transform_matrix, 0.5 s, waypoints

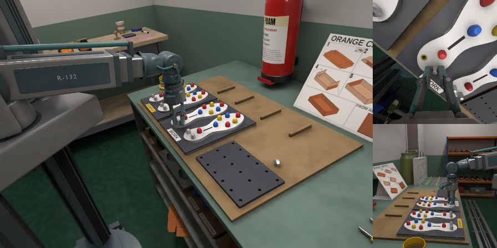R 295 422 54, -1 0 -100, 95 30 -1, 18. Base. Camera 740 -208 525, -46 70 -54, 87 47 -12
matrix: -0.300 0.954 -0.006 0.295 0.954 0.300 -0.001 0.422 0.001 -0.006 -1.000 0.054; gripper: 0.018
base: 0.000 0.000 0.000

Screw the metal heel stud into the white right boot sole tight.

matrix: -0.217 0.976 -0.003 0.296 0.976 0.217 -0.006 0.422 -0.006 -0.004 -1.000 0.054; gripper: 0.028
